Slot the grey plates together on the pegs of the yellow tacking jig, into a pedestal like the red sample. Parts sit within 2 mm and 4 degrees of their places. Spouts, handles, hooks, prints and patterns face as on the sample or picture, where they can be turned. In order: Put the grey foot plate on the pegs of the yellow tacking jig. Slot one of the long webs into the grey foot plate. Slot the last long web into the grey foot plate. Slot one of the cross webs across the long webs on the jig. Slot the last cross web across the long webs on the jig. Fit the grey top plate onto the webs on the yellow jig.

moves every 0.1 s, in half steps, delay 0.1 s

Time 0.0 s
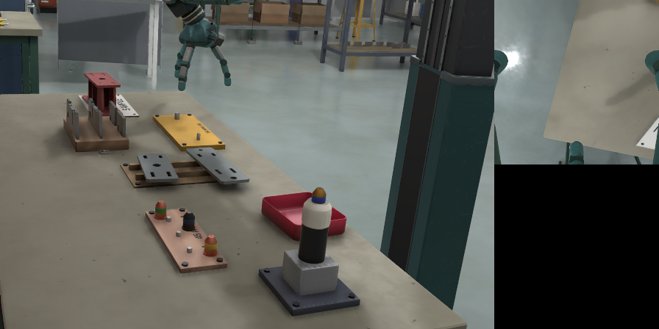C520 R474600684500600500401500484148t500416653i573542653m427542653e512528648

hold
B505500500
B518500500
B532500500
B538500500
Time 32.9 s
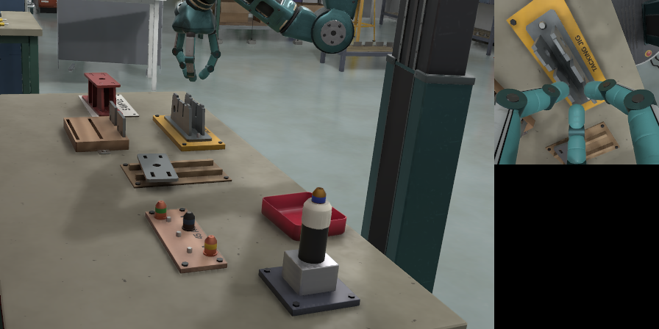C520 R477582621505600502579497439020t500482653i516509652m484509652e549551610

hold
R498498498500502500500t500499500m499500500
R485498491500512500500t500494500i505503500m494503500
R468498486500524500500t500488500i510506500m490506500
R458498484500538498500t500484500i514508500m486508500
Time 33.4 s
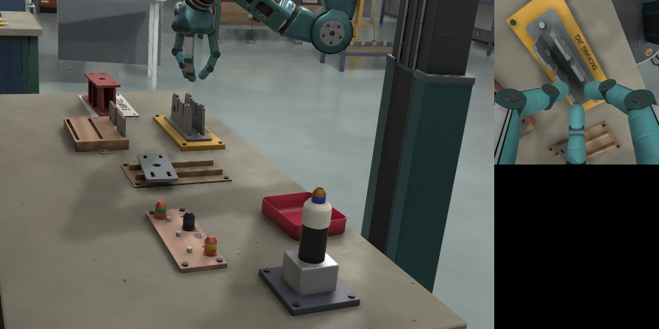C520 R476582620505600502577497436022t500480653i517510652m483510652e547551610

R456500484500552498500t500483500i516509500m484509500
R452502485500558498500t500482500i517510500m483510500
R448504487500560498500t500484500i515509500m485509500
R443504488501560496500t500490500
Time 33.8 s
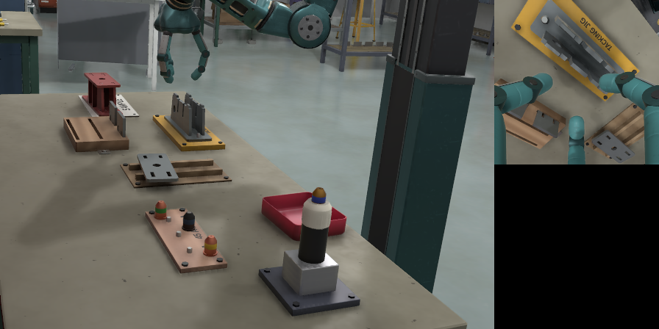C520 R467582617506600500551497414062t500460653i534519653m466520652e534548608

R437504487500560498500
R431506488498560498500
R427508489498560498500
R424508491498560498500
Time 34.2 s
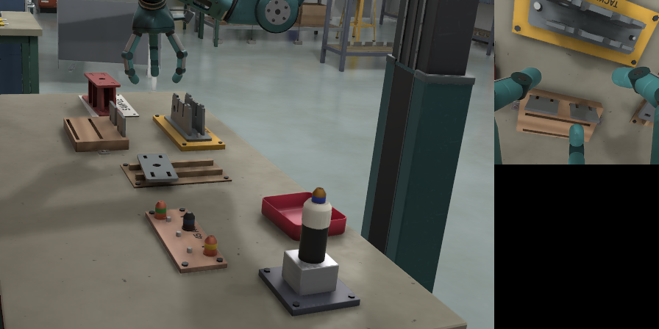C520 R454584614508600497510496401083t500450653i543525652m457525652e515541606

R429508489498560498500
R441506487498560498500
R454506484500560500500
R469506482500562502500
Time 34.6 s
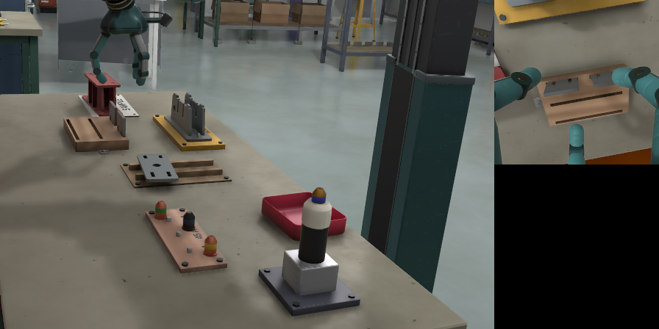C520 R439585611508599492467495406084t500450653i543525652m456525652e495525605

R481506480497560504500
R487506479497560504500
R489506480497560506500
R491506480495560507500
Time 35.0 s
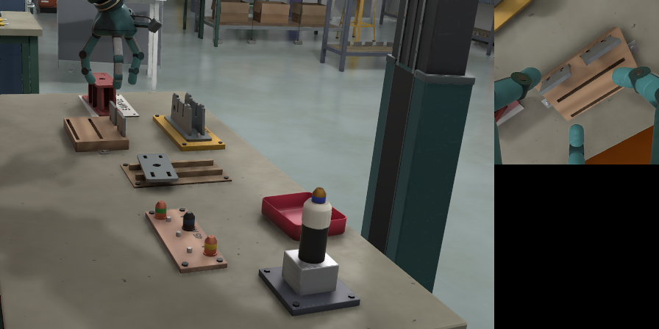C520 R434586606501599489426493433084t500450653i543525652m456525652e484510606

R492508478495560507500
R492508478495560505500
R494508479494560501500
R498508479494560499500
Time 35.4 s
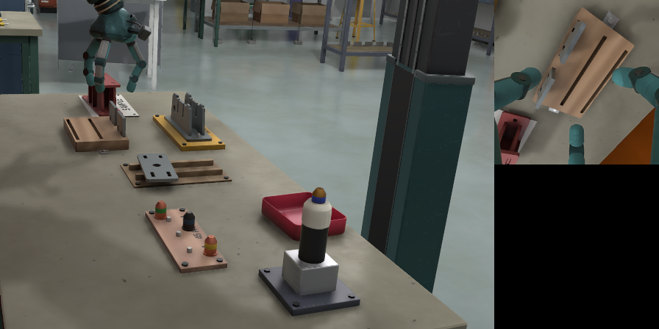C520 R432588602492599487407488466084t500450653i543525652m456525652e484510607

R502506480496560497500
R505510481497560495500
R505510483497560495500
R509510485497560495500
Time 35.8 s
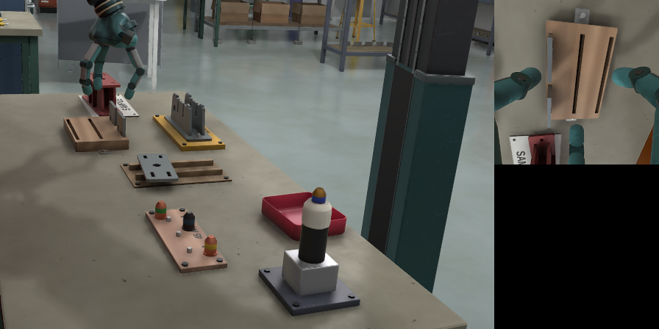C520 R432590598488599489402490515084t500450653i543525652m456525652e485513608

R511512486497558495500
R515514486498552498500
R518514489498544500500
R518518491500530500500
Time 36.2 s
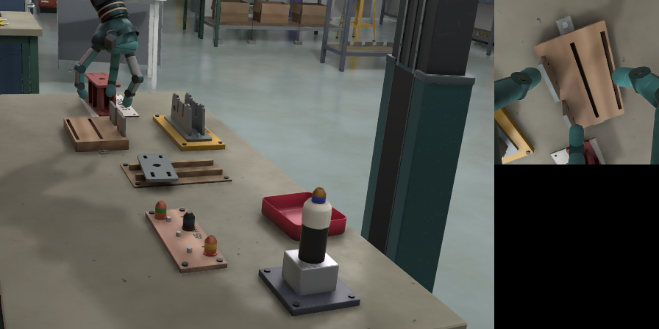C520 R434592595487599493413492549084t500450653i543525652m456525652e491520609

R513522494500518502500
R507516497
hold
hold
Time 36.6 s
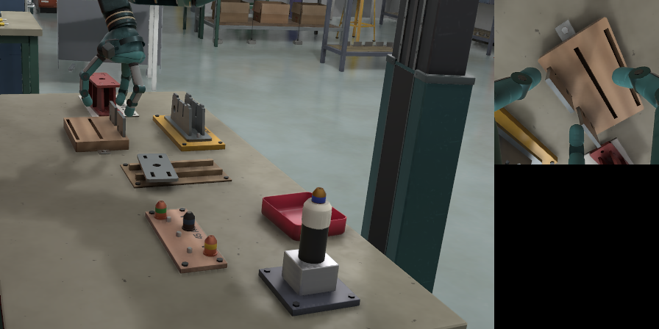C520 R437596593485599494422492562084t500450653i543525652m456525652e497527609

hold
R500514500500500498500t500506500i495497500m505497500
R498526500t500511500i490494500m510494500
R498528500t500512500i490494500m510494500
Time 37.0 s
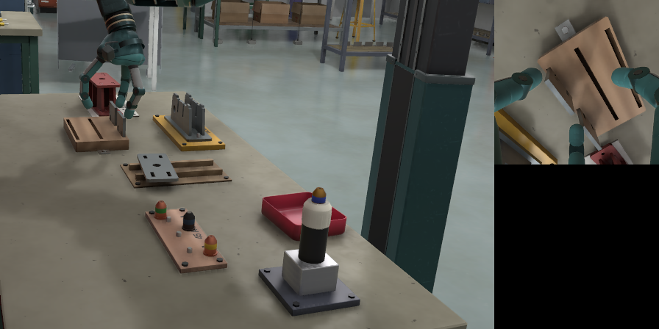C520 R437598594486599494422493562079t500453653i542524652m458524652e496526609

R498522500t500512500i490494500m510494500
R500514502t500499500i490494500m499500500
R500508500t500498499i490494500
Rt500506499i497498499m506496499
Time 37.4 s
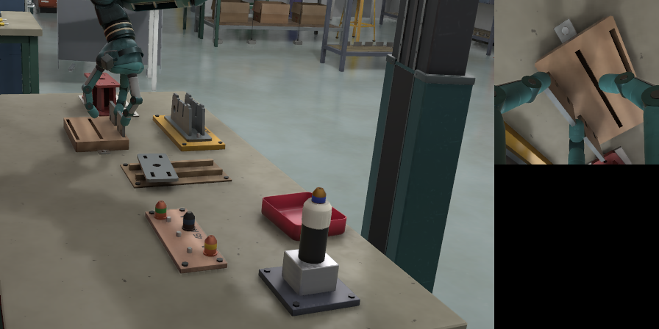C520 R436601594486599494422493562061t500459653i529517653m463521653e494524609

R500502500t500515497i492495496m515491496
Rt500520495i486492493m523487493
Rt500519494i486492493m523486492
Ri491495496
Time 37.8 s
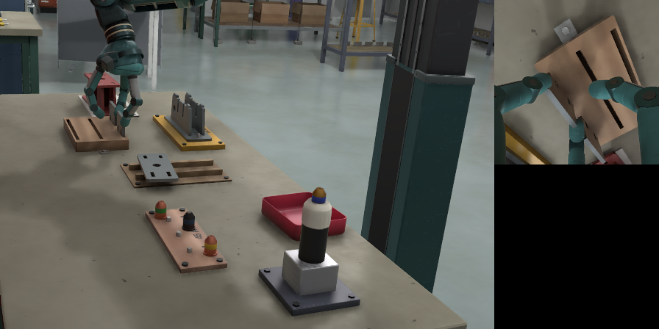C520 R437602594486599494421493561049t500462653i517510648m464521652e494524609

Ri497499499
R498496500
R498478500
R500458502500504500500
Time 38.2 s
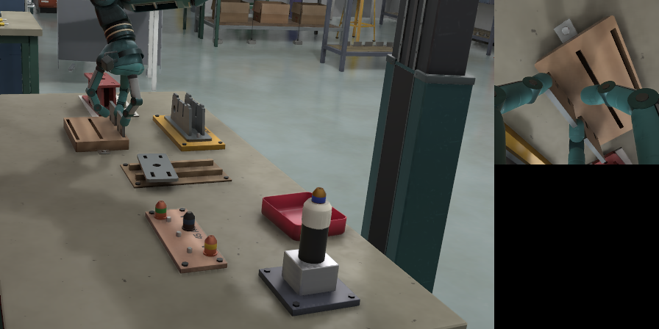C520 R437601594486599494422493562045t500462652i512507646m464521652e494524609

R507448507500520500500
R516450513500538500500
R527460519500550500500
R537468523500554502500
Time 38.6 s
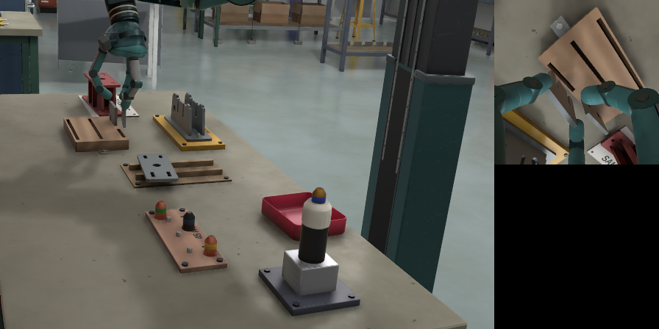C520 R438591595485599497434492575045t500462652i512507646m464521652e500530610

R546472528500556500500
R553472534500558500500
R557472535500558500500
R557474535500556500500
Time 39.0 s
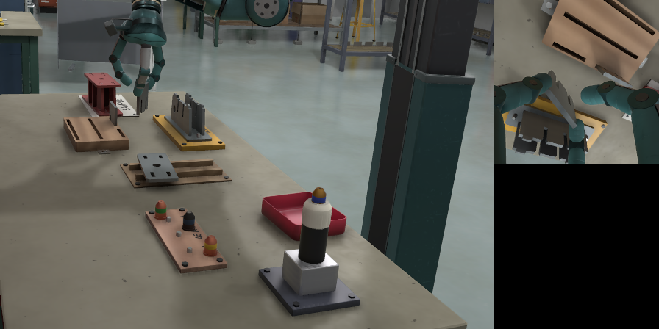C520 R450585603485599504475492597045t500462652i512507646m464521652e518542613

R553476534500556500500
R549478533500556500500m523488492
R547482531500556500500m523488492
R547484531500556500500m523488492
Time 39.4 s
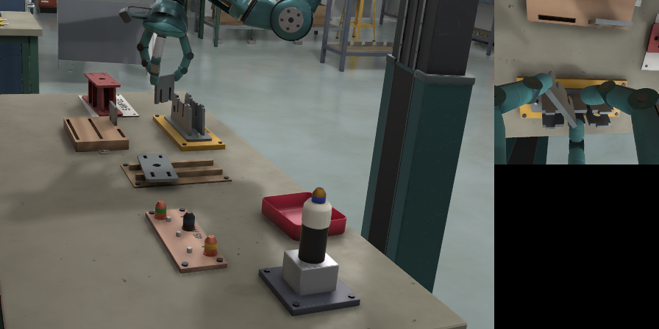C520 R459581609487599509510493599045t500462652i512507646m464521652e528546614

R547488531500556500500m523488492
R547494533502554498500m523488492
R544500528502548498500m523488492
R538504525500540500500m524488492
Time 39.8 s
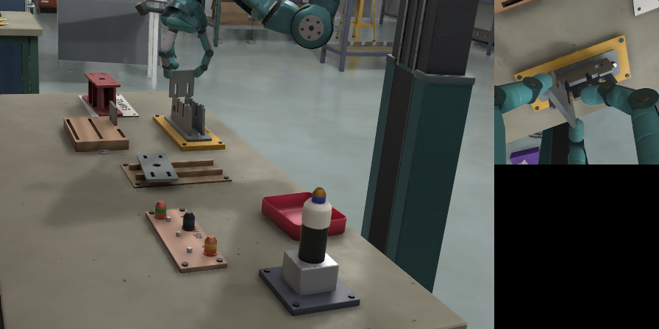C520 R470579616492599513548492587045t500462652i512507646m464521652e540550613

R529512519500524500500m524489492
R518518511500512500500m524489492
R509514506m524489492
Rm524489492
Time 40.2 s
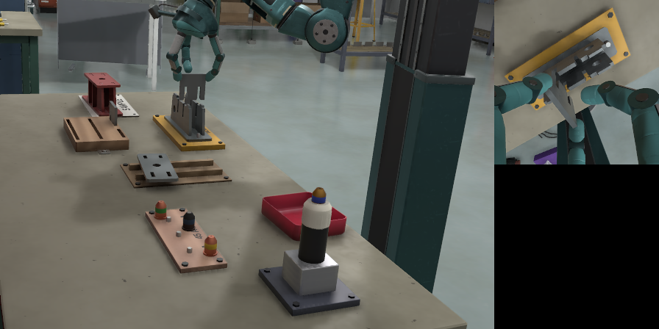C520 R475581619494599514562493578045t500462652i512507646m464521652e548551612

Rm524489492
Rm524489492
R498500500500498498500m524489492
R496504499500496498500m524489492
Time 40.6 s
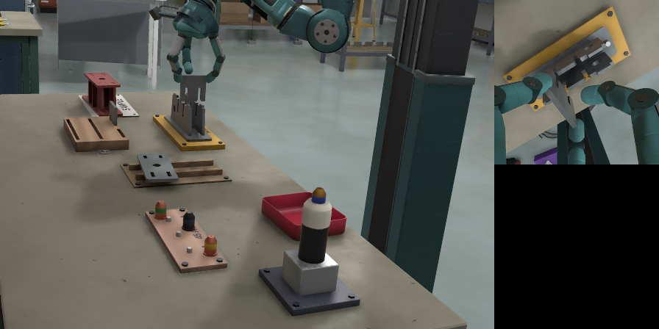C520 R475582620494599514562493578045t500462652i512507646m464521652e548551612

R494510497500494498500m524489492
R496520497500494498500m524489492
R498530500m524489492
R500534500m524489492
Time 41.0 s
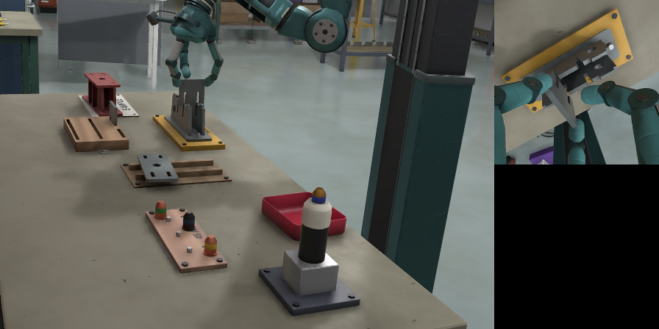C520 R474586619495599515558491581045t500462652i512507646m464521652e548551612

R500532500m524489492
R500524500m524490492
R500520500m524490492
R500520500m524490492
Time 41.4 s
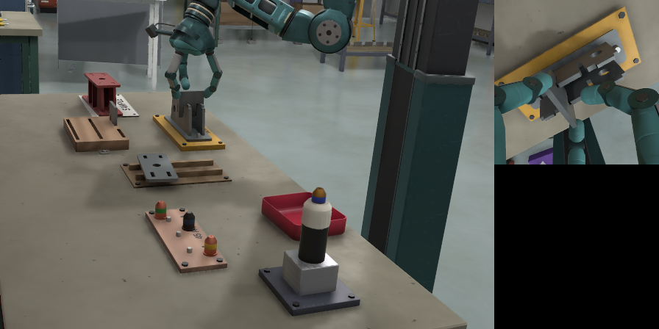C520 R474591619495599515558491581045t500462652i512507646m464521652e549551612

R502524500m524490492
R502524500m524490492
R500522500m524490492
R500516500m524490492
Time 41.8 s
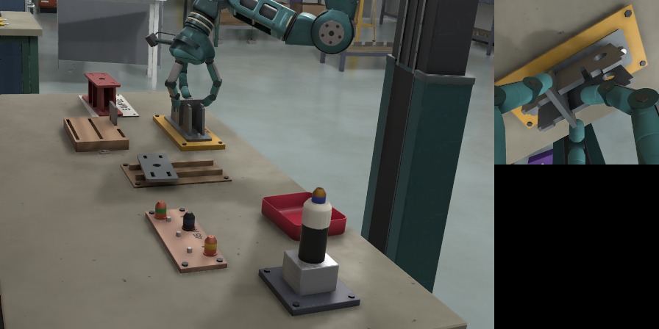C520 R474596619495599515559491581045t500462652i512507646m464521652e551551612

R500512500m524490492
R500506500m525490492
Rm525490492
Rm525490492
Rm525490492
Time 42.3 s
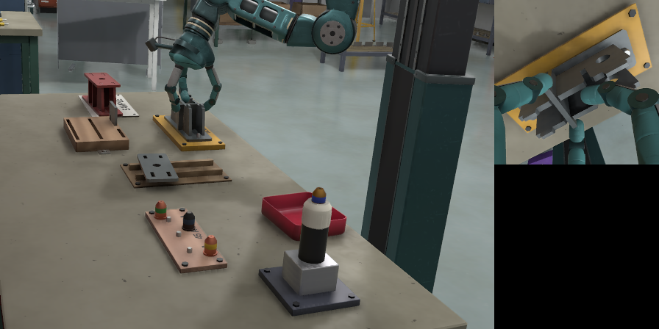C520 R474598619495599514558491581045t500462652i512507646m464521652e551551612

R500502498t500513496m519493495
Rt500504499m507497499
R500500500t500499500m499500500
R500498500t500499500i501501500
R500494500t500498500i502501500m499501500
R500480498t500498500i503502501m499501500
R496466499502498500500t500495500i508505502m496502500
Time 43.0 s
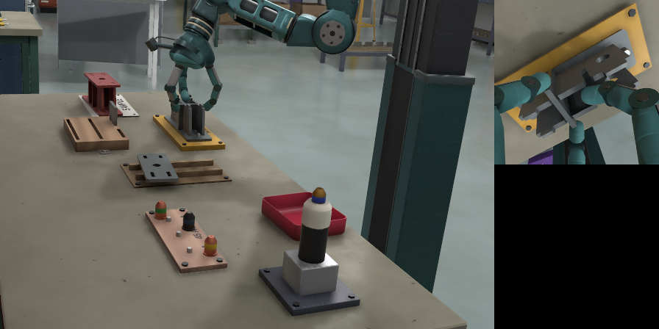C520 R474598619495599514559491581049t500460652i513508646m462522653e551551612

R478462498502484500500t500489500i521512505m490506500
R460470495504468503500i525514505
R448482493504454503500t500495500i521512504m495503500
R446492492506448503500i513507502m501500500
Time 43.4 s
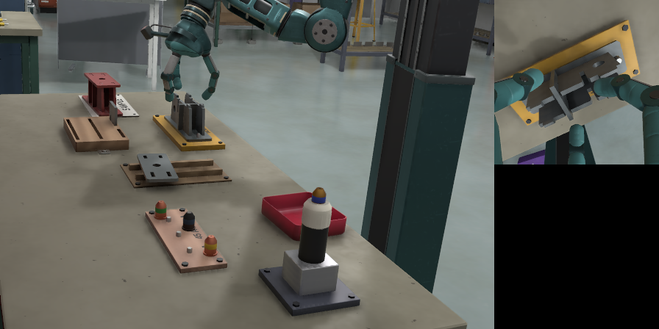C520 R470591619492599515549490587075t500450652i530517650m454526653e545551613

R446496492505444505500m503498500
R449498491503444505500m503498500
R449500491501444504500i502501500
R446500492501444506500
